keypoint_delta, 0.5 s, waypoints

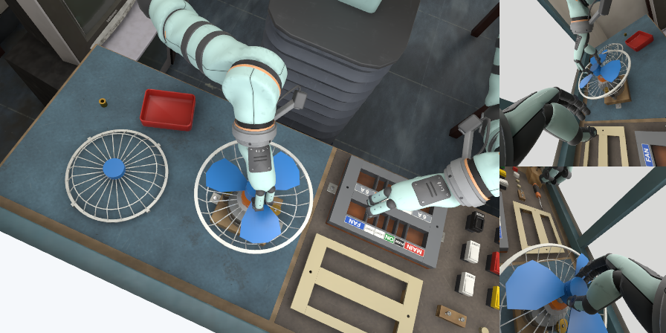R 77 567 186, 0 100 0, 14 0 -99, 30, tips 13 18 104, 21 59 105, 5 60 105. L 275 512 144, -1 100 0, 97 1 26, 21, tips 12 -23 104, 20 -56 106, 5 -56 105. Base. Camera 756, 10 93 37, 99 -11 0

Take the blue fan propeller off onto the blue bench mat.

R499490501502500486498500515t503533487i497482494m500483493 L500500500505501501496501499t500500500i500500500m500500500 B500500500
